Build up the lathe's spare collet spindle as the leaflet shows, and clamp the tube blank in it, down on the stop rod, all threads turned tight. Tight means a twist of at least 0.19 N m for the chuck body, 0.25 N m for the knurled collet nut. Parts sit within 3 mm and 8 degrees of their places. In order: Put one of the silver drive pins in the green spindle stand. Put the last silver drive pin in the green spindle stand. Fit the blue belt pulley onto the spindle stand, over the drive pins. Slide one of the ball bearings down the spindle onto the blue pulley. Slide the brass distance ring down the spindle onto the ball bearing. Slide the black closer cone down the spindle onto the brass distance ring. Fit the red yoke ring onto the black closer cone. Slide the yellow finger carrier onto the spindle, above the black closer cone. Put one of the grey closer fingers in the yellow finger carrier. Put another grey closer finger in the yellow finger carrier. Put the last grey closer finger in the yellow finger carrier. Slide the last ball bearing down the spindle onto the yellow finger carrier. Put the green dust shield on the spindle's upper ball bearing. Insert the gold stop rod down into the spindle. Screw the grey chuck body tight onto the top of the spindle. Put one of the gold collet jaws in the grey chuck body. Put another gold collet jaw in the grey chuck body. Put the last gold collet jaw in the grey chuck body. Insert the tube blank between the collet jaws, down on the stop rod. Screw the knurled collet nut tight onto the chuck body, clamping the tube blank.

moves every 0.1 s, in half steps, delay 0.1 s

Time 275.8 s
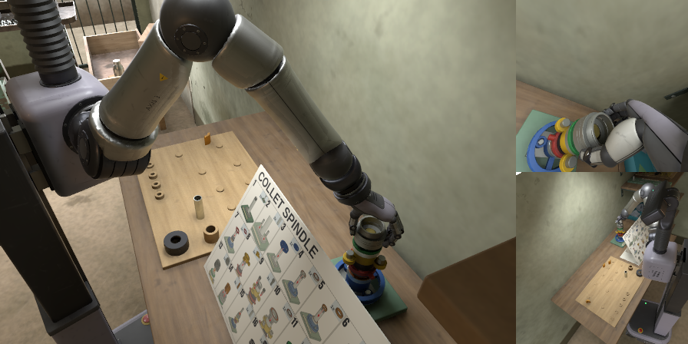C539 R551635369500600500596500474049t513508605i518570605m503569605r489565602e479534365

R501498506499638498500
R500498504500638500500
R500498504501638502500
R500498504501638502500
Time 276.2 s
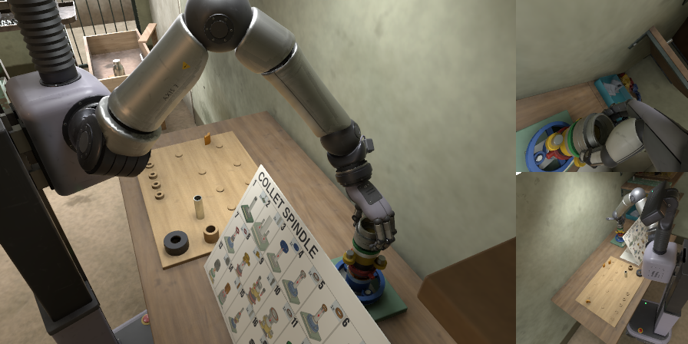C539 R551635369500600499551499414049t512507605i518569605m503568605r489565602e484537379

R500498504501640502500
R501498506500640500500
R501498506502638499500e560588478
R502498504502634499500e556594453
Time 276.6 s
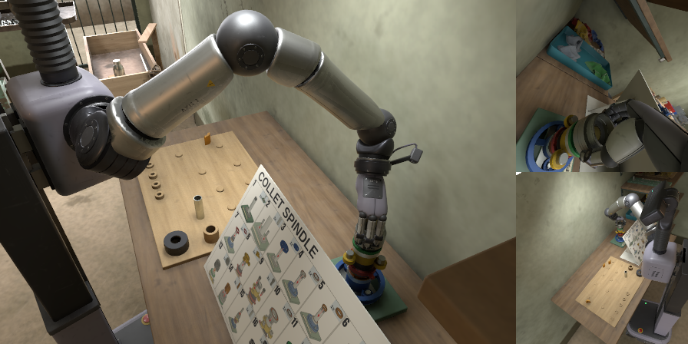C539 R550635370499600499474499403049t511508605i518569605m503568605r489565602e493547382

R501496502502600499500
R500496500500558500500
R500496500
hold
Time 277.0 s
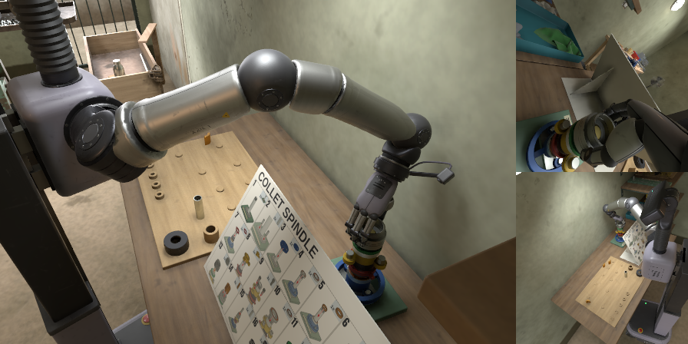C539 R551635370499600500429499429048t512509605i518570605m503569605r489565602e500559377

hold
hold
R499496498500496500500t502509499i500495500m500496499
R499496498500490500500t500501500i500499500m500499500
R499496498499474498500t500499500i500501500m500501500r500502500
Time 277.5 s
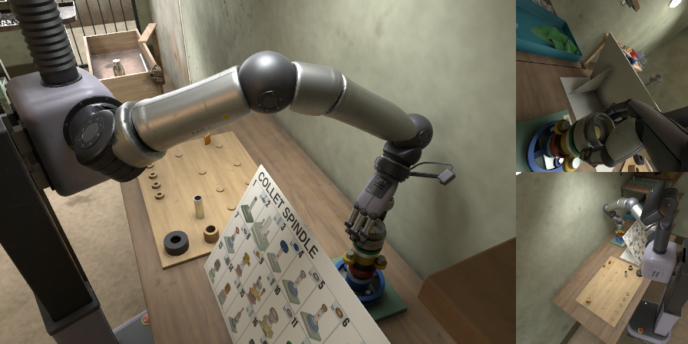C539 R551635370499600500429499430049t512509605i518571605m503569605r489565602e500560376

R500498500499454498500t500498500i500503500m500503500r500503500
R500498500499422498500t500497500i500504500m500504500r500505500
R498498501500392500500t500494500i500507500m501507500r500510500
R496496502500374500500t500494500i500505500r500511500
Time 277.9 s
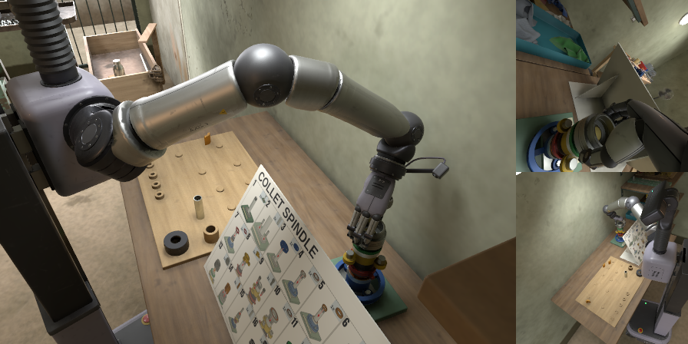C539 R551635370500600500446499416055t512506605i518573605m502572605r489568602e498556376

R496496502500364500500t501496500i500502500
R496496502500362500500m500501500
R497498503500362500500e447444449
R497500503501364502500t500501500
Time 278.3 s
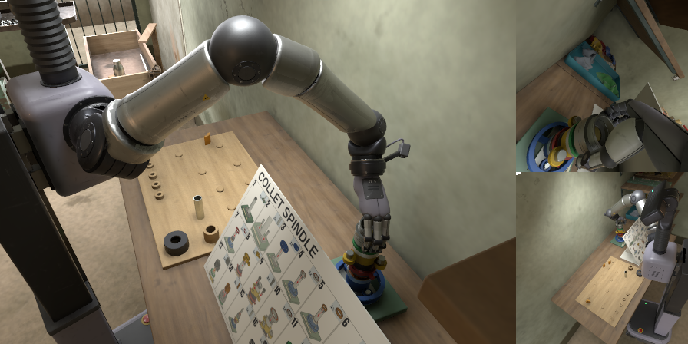C539 R551635370500600499515499401065t513500605i518578605m503578605r489578602e491545371

R495500504500364500500e448462442
R495500504500362500500e452462471
R497498503500362500500e459464496
R495496504500362500500
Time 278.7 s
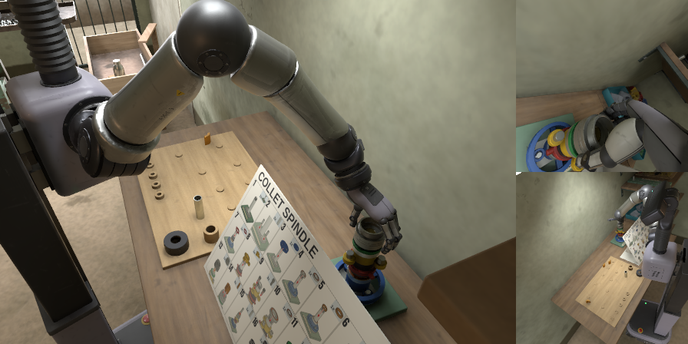C539 R551635370500600499580499440064t513501605i518578605m503578605r489578602e483538362

R495498504501364502500
R495500502501364502500
R496500500500362500500e509524461
R496498500500362500500
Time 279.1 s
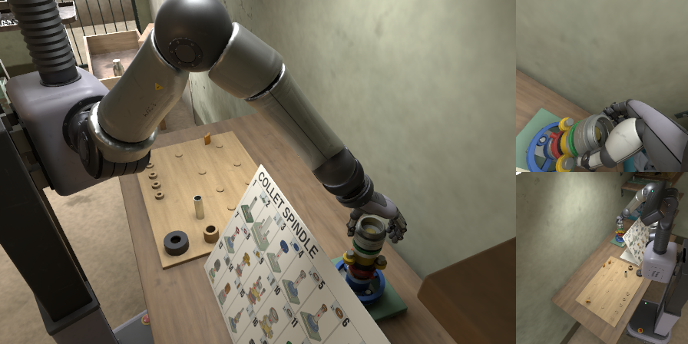C539 R551635370500600499599500513064t513501605i518578605m503578605r489578602e479536358

R496498502500362500500
R496500502500362500500
R496500500501364502500
R495500498501364502500
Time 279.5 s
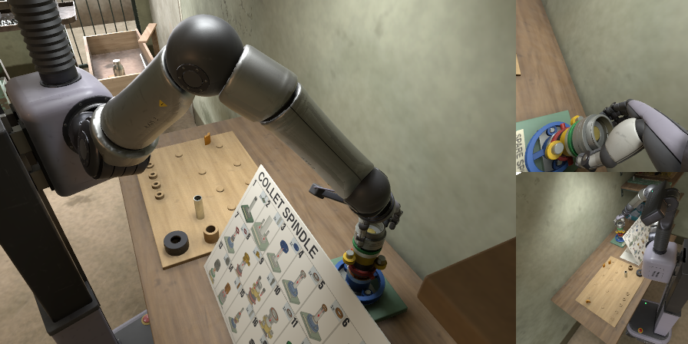C539 R551634370501600499561500579064t513501605i518578605m503578605r489578602e483542354

R495498498501364502500
R496498500500364500500
R496498500498364501500
R497498499498364501500
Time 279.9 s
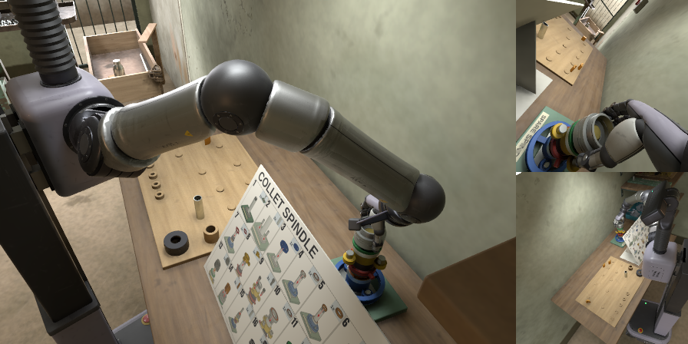C539 R551635370501600500489500599064t513501605i517578605m503578605r489578602e492555352

R497498499499364503500e555582574
R496498500501364502500
R495498502501370502500
R495498504501406502500
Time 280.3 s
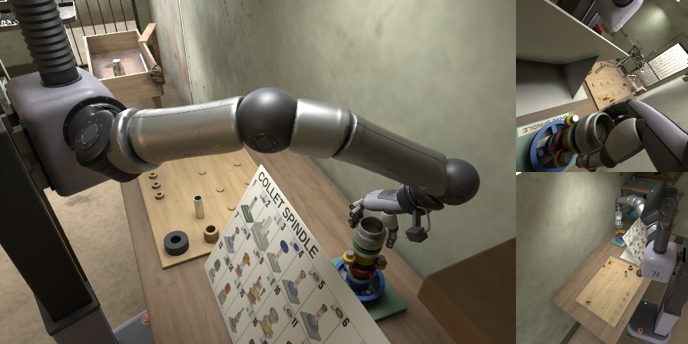C539 R551635370501600500423501564064t513501605i518578605m503578605r489578602e501567362

hold
hold
R497498499500494500500
hold
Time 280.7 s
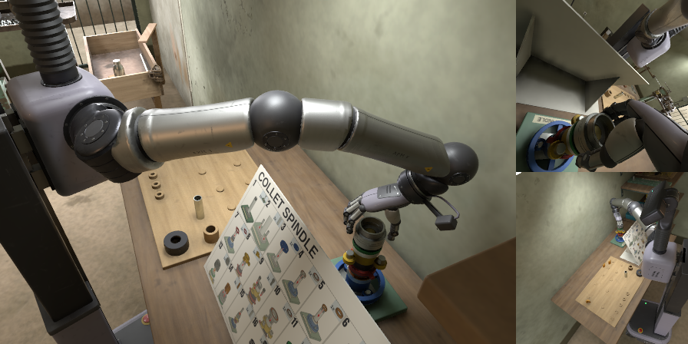C539 R551635370500600501404500528064t513501605i518578605m503578605r489578602e504572369

R496498502
hold
hold
hold
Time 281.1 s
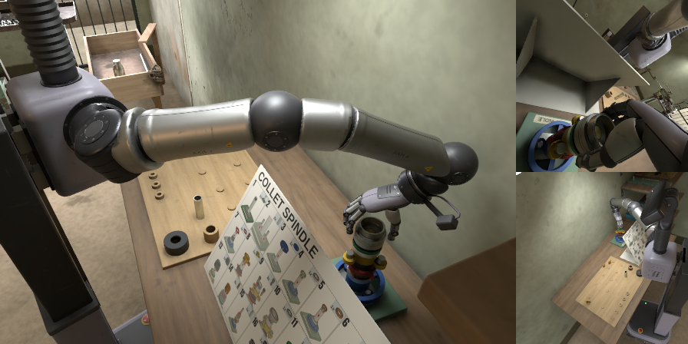C539 R551635370500600501404500527064t513501605i518578605m503578605r489578602e504572369

R498498501500502500500t500504500i500494500m500495500r500496500
R498498501500506500500
R498498501500514500500t500504500m500495500r500496500
R498498501500528500500t500504500i500499500m500495500r500496500
R498498501500562500500t500504500m500495500r500495500
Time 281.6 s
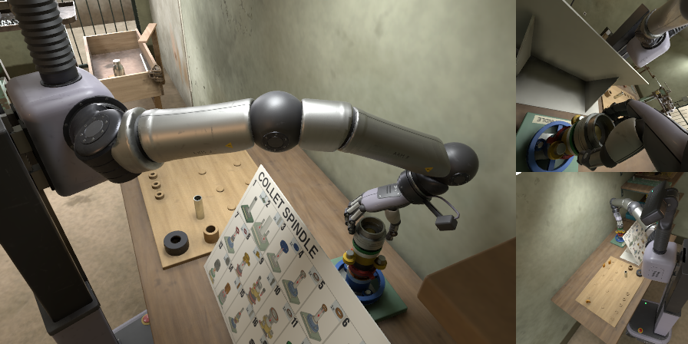C539 R551635370500600501404500529056t513504605i518573605m503573605r489575602e504572368

R497498499499598498500t500504500m500495500
R496498500500624500500t500501500i500498500m500499500r500494500e464442429
R496498500502636499500t501507500i500495500m500497499
R496498502502640499500t501513499i500491500m500495499
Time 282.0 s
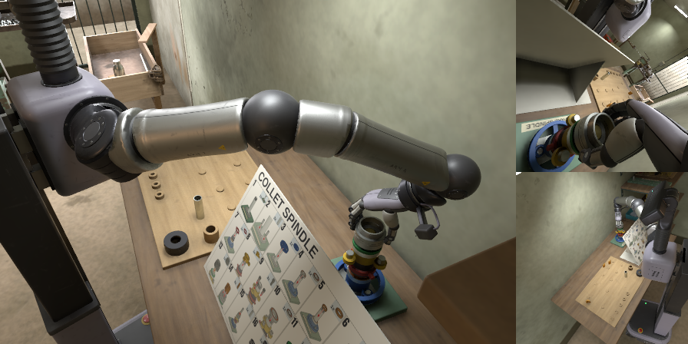C539 R551635370501600500426501568053t512506605i518573605m503571606r489570602e501567361

R497498503502640499500t501518499i500490500m500493499e435418443
R497498503503640501500t501517498
R499498503501642502500t501518498i499490499m500493499r500498500
R499498503500642500500e443418510
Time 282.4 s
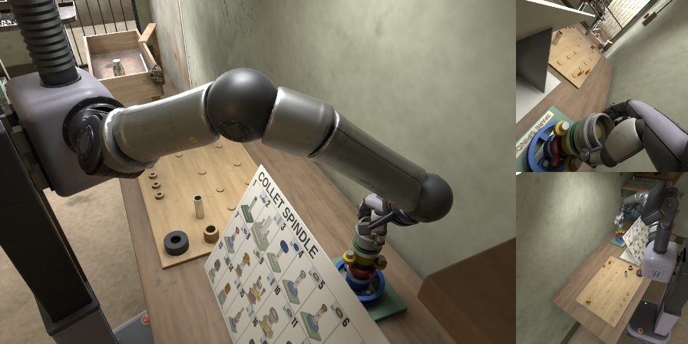C539 R551635370501600500495500600050t512507605i518571605m503570605r489567602e491554351

R498498501500642500500e449422529
R498498501500640500500t502519498
R498498501498640501500
R498498501498640501500
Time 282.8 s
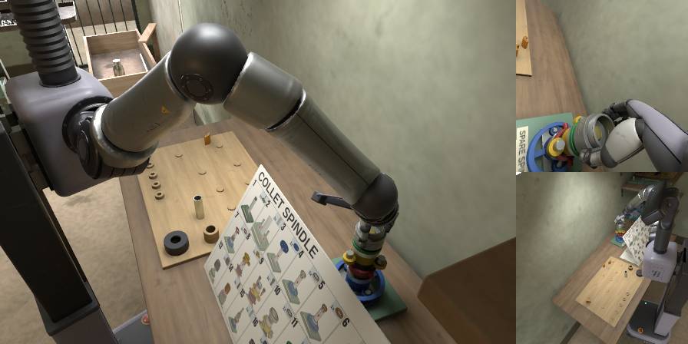C539 R551635370501600501568499573050t512507605i518570605m503569605r489565602e482541353

R498498501498640501500
R498498501498640501500e499476572
R498496501497640499500
R499496503497640499500
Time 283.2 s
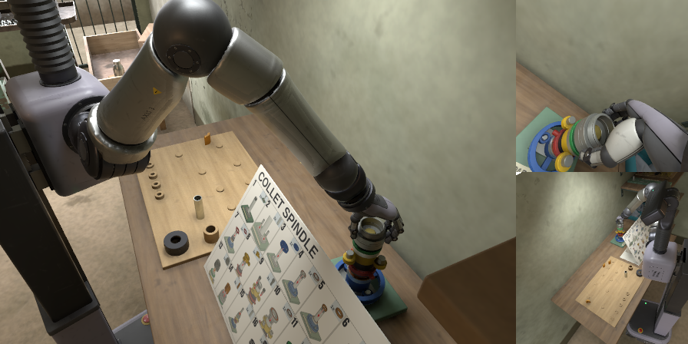C539 R551635370500600501600500503050t513507605i518570605m503570605r489565602e479536359

R499498503497640499500
R499498503500640500500
R499498503500640500500
R499498503500640500500
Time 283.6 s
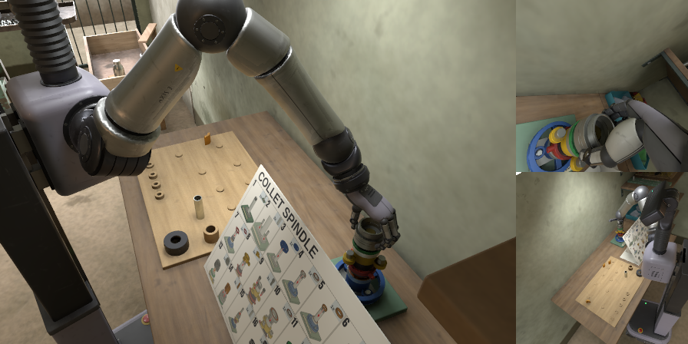C539 R551635370500600500573500431050t513507605i518570605m503569605r489565602e483536375

R497498503500640500500e554560537
R497498503501640502500
R497498503501640502500
R499498503501638502500e558588483
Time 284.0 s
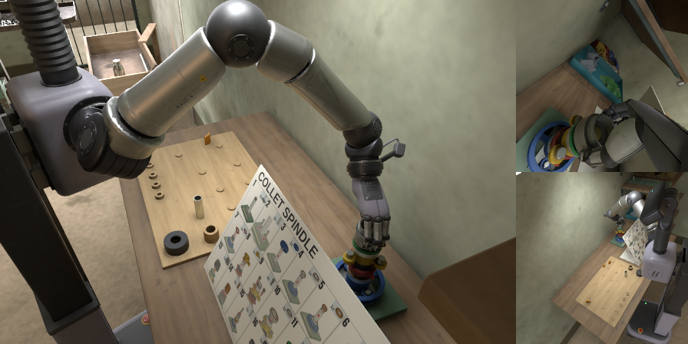C539 R551635370500600500502500400050t513507605i518570605m503569605r489565602e491545381

R499498503500632500500e553592457
R498498501500596500500
hold
hold
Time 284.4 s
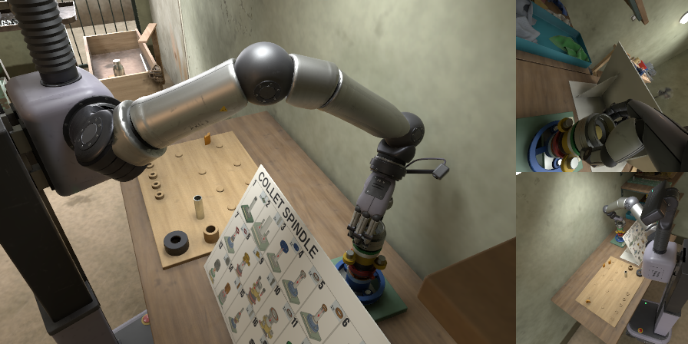C539 R551635370499600500435500424049t513509605i518571605m503571605r489565602e500558377

R496496502500506500500
hold
hold
hold
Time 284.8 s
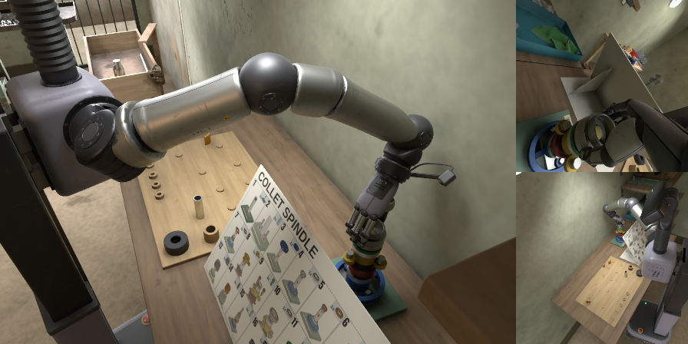C539 R551635370499600500429500430050t513509605i518571605m503571605r489565602e501560376

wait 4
R496498502499496498500t500508499i500495500m500496499
R496498502499490498500t499500500i500499500m500499500
R496496502500474500500t500498500i500502500m500502500r500502500
R496496502500454500500t500498500i500503500m500503500r500503500
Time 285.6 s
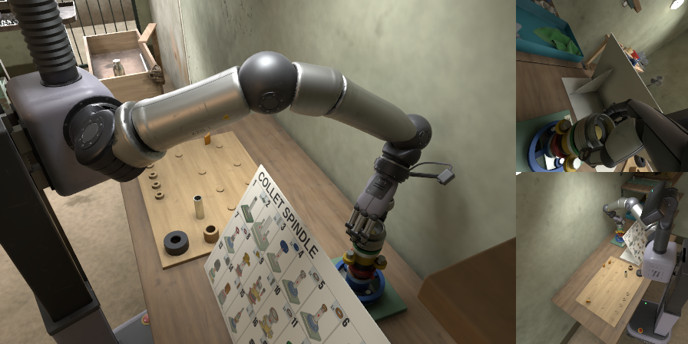C539 R551635370500600500431500428052t513507604i518572605m503571605r489565602e500560376

R496498502500422500500t500497500i500504500m500504500r500505500
R496498502500394500500t499494500i500506500m500506500r500511500
R498498501500374500500r500511500
R498496501500366500500t499497500i500502500m500503500
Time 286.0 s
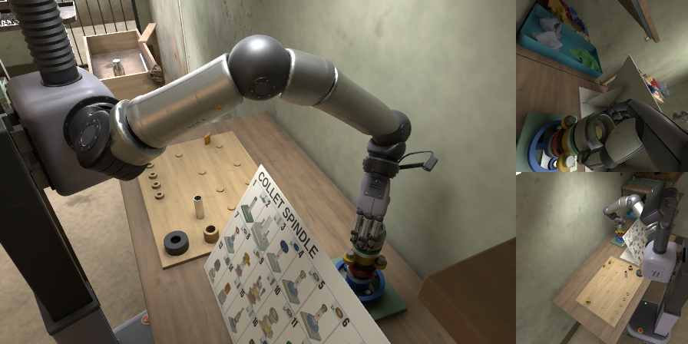C539 R551635370499600500468500405061t513503605i518578605m503576605r489573603e497554375

R496496502500362500500i500499500
R496498502500362500500
R495498502500362500500e445454441
R495500504500362500500e446462443
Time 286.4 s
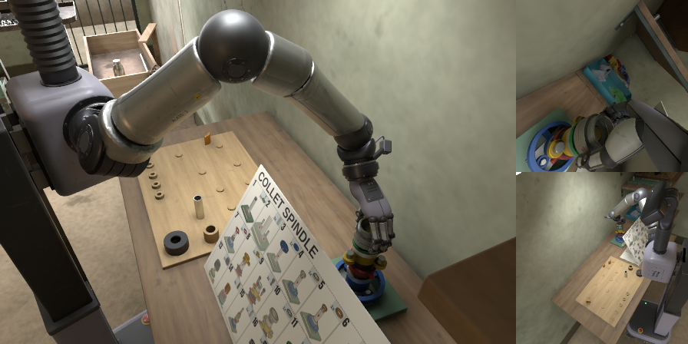C539 R551635370499600499543500410064t512501605i518578605m503578605r489578602e489543368

R497498503500362500500e449460474
R497498503500364500500e459464496
R497498503500364500500
R494498505501364502500
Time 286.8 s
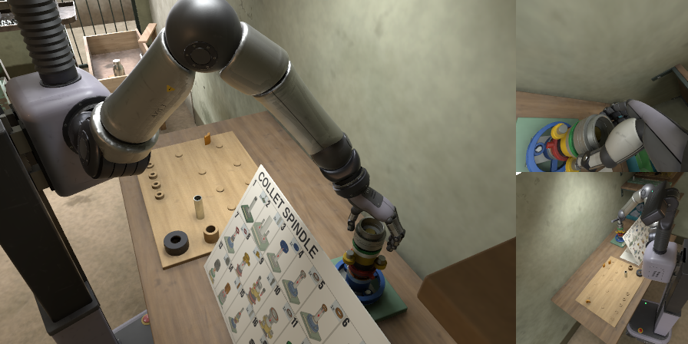C539 R551635370500600499594499466064t512501605i518578605m503578605r489578602e481537362

R495500502501362502500
R496500500500362500500
R496498500502362499500
R495498502500362500500
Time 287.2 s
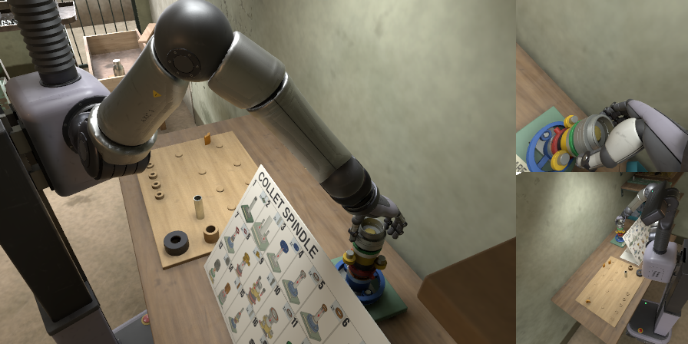C539 R551635370501600499591500541064t512501605i518578605m503578605r489578602e479537356

R494500501501364502500
R496500500501364502500
R496500500501364502500e558576492
R497500497500364500500
